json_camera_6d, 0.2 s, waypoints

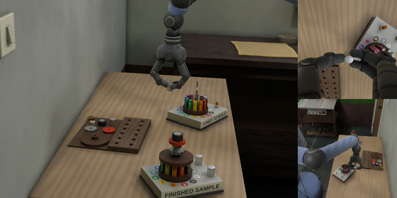R 80 -47 1933, -4 94 34, 97 12 -21, 10, tips 0 -17 158, 15 15 160, -15 16 160. Base. Camera 718, 4 -94 -33
{"arm": {"position": [0.080, -0.047, 1.933], "rotation": [0.243, -0.316, 0.917, 0.969, 0.122, -0.215], "gripper": 0.010, "thumb": [0.000, -0.017, 0.158], "index": [0.015, 0.015, 0.160], "middle": [-0.015, 0.016, 0.160]}, "base": [0.000, 0.000, 0.000]}

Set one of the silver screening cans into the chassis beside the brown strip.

{"arm": {"position": [0.136, -0.048, 1.957], "rotation": [0.234, -0.320, 0.918, 0.972, 0.102, -0.213], "gripper": 0.000, "thumb": [0.000, -0.006, 0.153], "index": [0.015, 0.005, 0.154], "middle": [-0.015, 0.004, 0.154]}, "base": [0.000, 0.000, 0.000]}
